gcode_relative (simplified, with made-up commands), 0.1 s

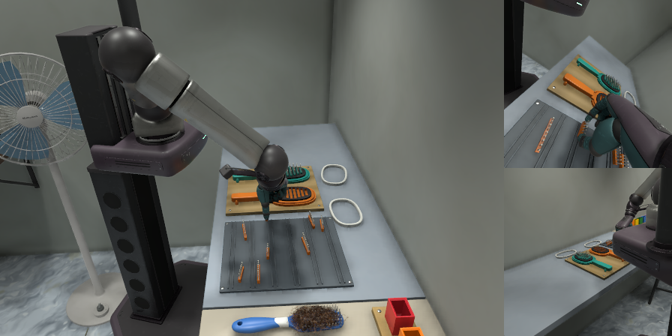R 392 -90 51, -2 -1 -100, -21 98 -1, 14, tips 15 27 124, 15 67 125, 6 44 72, -10 40 64, -21 39 58. Base. Camera 604 -876 647, -26 83 -49, 96 27 -6

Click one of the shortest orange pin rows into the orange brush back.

G91 G1 X2.8 Y20.2 Z3.8 A-1.3 B2.0 C0.5 S10.4
